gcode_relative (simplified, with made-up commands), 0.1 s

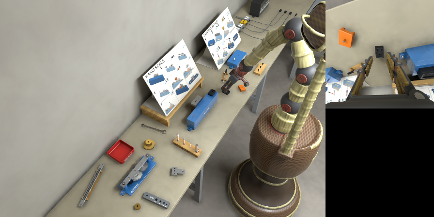R 451 -138 56, 38 -11 -92, 27 96 0, 46. Base. Camera 28 1258 1472, 38 -54 -75, -86 -51 -7

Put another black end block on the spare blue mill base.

G91 G1 X-0.5 Y-0.1 Z-8.0
